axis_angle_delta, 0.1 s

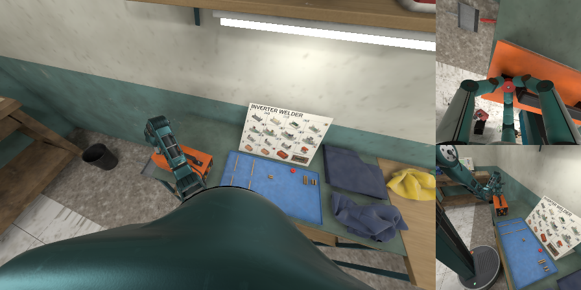R 435 372 145, 0 0 -100, -35 -94 0, 19, tips 0 -17 151, 15 9 151, -16 9 151. Base. Camera 99 15 804, 53 10 -84, 19 -98 0

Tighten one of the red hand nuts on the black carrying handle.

rotation: 0.50 -0.58 -0.64 0.1; gripper: 2.0; thumb: 0.0 2.6 -1.6; index: -3.1 -1.8 -2.5; middle: 3.4 -1.9 -2.7
